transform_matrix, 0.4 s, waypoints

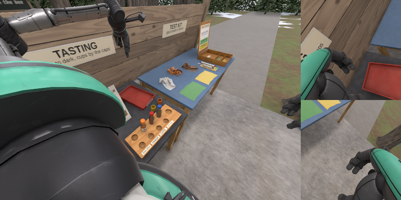R 519 -135 422, 0 0 -100, 99 14 0, 50, tips 15 14 124, 24 79 125, 6 79 126, -10 40 66, -21 39 59. L 391 578 484, 3 4 -100, -58 -81 -5, 50, tips 15 -15 124, 24 -79 125, 7 -80 125, -10 -40 67, -22 -39 60. Base. Head 45 45. Camera 57 57 697, 50 50 -71, 71 -71 0
right matrix: -0.140 0.990 -0.001 0.519 0.990 0.140 0.004 -0.135 0.004 0.000 -1.000 0.422; gripper: 0.050; thumb: 0.015 0.014 0.124; index: 0.024 0.079 0.125; middle: 0.006 0.079 0.126; ring: -0.010 0.040 0.066; little: -0.021 0.039 0.059
left matrix: 0.815 -0.578 0.034 0.391 -0.579 -0.814 0.036 0.578 0.007 -0.049 -0.999 0.484; gripper: 0.050; thumb: 0.015 -0.015 0.124; index: 0.024 -0.079 0.125; middle: 0.007 -0.080 0.125; ring: -0.010 -0.040 0.067; little: -0.022 -0.039 0.060
base: 0.000 0.000 0.000
head: 0.783 0.785

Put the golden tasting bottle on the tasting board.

right matrix: -0.140 0.990 -0.001 0.520 0.990 0.140 0.003 -0.135 0.003 -0.001 -1.000 0.422; index: 0.024 0.080 0.125; little: -0.022 0.040 0.058
left matrix: 0.988 -0.155 0.003 0.277 -0.155 -0.987 -0.040 0.679 0.009 0.039 -0.999 0.434; thumb: 0.015 -0.014 0.124; index: 0.024 -0.080 0.125; little: -0.021 -0.039 0.060
